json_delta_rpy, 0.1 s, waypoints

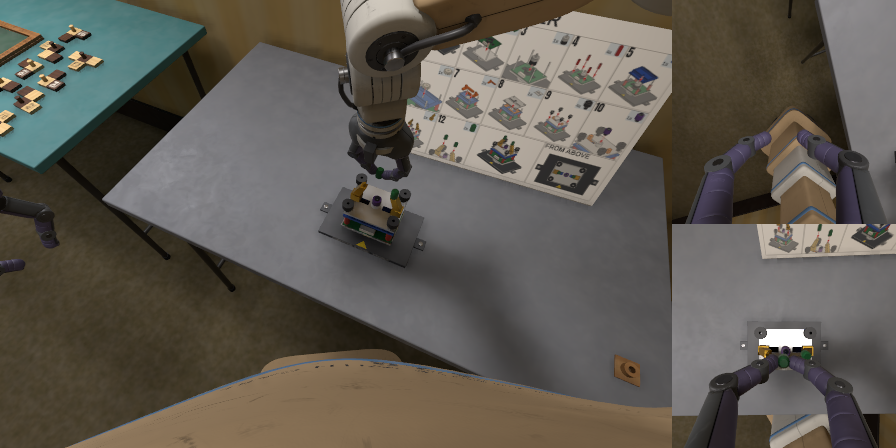R 430 -108 190, 22 -14 -97, -53 -85 1, 8, tips 0 -13 145, 0 12 146. L 308 399 218, 0 0 -100, 68 -73 0, 29, tips 0 23 146, 0 -22 146. Base. Head -5 60. Camera 87 -3 619, 50 -4 -87, -8 -100 0

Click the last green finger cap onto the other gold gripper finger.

{"right": {"position": {"x": 1.5, "y": 27.7, "z": -8.2}, "rotation": {"roll": 0.0, "pitch": -0.1, "yaw": -0.3}, "grip": 0.00, "thumb": {"thumb_x": 0.0, "thumb_y": 13.6, "thumb_z": -5.9}, "index": {"index_x": 0.0, "index_y": -19.3, "index_z": -9.3}}, "left": {"position": {"x": 0.2, "y": -1.2, "z": 0.3}, "thumb": {"thumb_x": 0.0, "thumb_y": 0.1, "thumb_z": 0.0}, "index": {"index_x": 0.0, "index_y": 0.2, "index_z": 0.0}}, "base": {"forward": 0.1, "left": 0.4, "turn_left": 0.0}, "head": {"pan": -0.4, "tilt": 0.0}}
